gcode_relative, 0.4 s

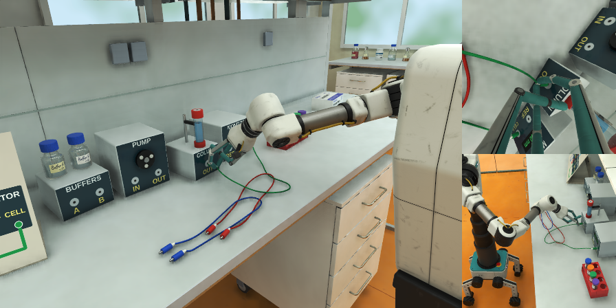R 700 -139 47, 67 13 -73, 71 13 69, 33, tips 0 53 154, 7 -3 195, -8 -2 195. Camera -66 409 476, 72 -58 -38, -64 -77 -4

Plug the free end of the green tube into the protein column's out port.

G91 G1 X2.2 Y1.0 Z0.9 A0.0 B0.0 C0.0 S30.9
